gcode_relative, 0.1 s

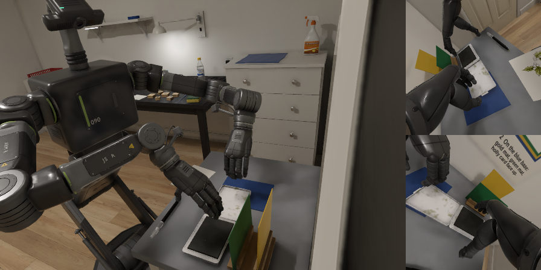R 509 -47 91, 0 -1 -100, 98 18 0, 96, tips 15 -17 120, 21 110 122, 4 110 123, -12 111 120, -28 108 100. L 513 140 87, -5 8 -100, -18 98 9, 36, tips 15 -22 125, 21 -72 125, 4 -72 125, -13 -72 122, -28 -75 109. Base. Camera 878 -423 562, -58 68 -45, 79 60 -12

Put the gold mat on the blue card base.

T1 G91 G1 X10.6 Y2.6 Z-6.2 A0.3 B0.0 C0.3 S96.0
T2 G91 G1 X0.0 Y0.0 Z0.0 A0.0 B0.0 C0.0 S35.3
